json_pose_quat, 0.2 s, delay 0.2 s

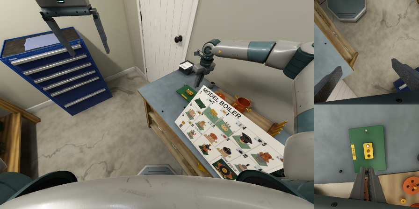R 683 -284 140, -1 0 -100, 35 -94 -1, 9. L 567 276 443, 0 0 -100, -16 99 0, 128. Base. Camera 130 0 660, 59 0 -81, 0 -100 0
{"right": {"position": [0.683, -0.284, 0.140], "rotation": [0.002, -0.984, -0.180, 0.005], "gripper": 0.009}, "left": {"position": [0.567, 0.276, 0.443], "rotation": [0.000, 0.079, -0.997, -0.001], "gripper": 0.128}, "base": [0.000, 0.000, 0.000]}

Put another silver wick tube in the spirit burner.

{"right": {"position": [0.719, -0.270, 0.074], "rotation": [0.001, -0.960, -0.280, 0.002], "gripper": 0.006}, "left": {"position": [0.567, 0.276, 0.442], "rotation": [0.001, 0.079, -0.997, 0.000]}}
